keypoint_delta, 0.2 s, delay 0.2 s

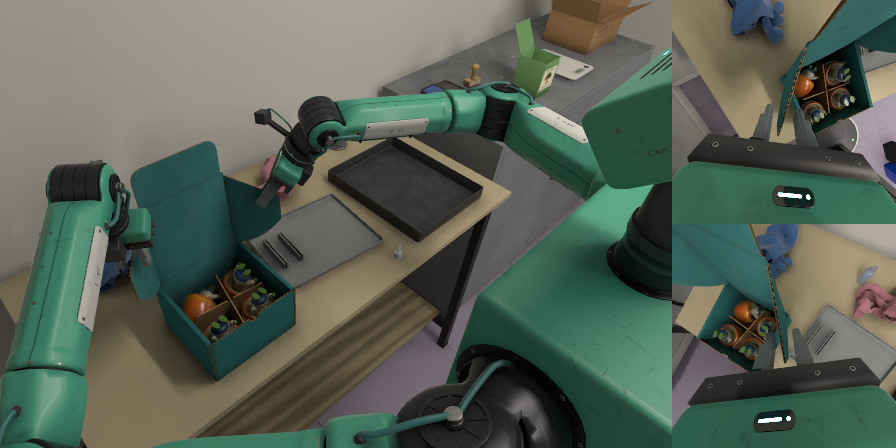R -115 644 782, -53 85 3, 12 4 99, 26. L -318 636 587, 1 96 28, 99 -5 16, 30. Base. Camera 906, 3 68 74, 100 -4 0

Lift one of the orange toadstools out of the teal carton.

R500500500501500508499500493 L500500500 B500500500
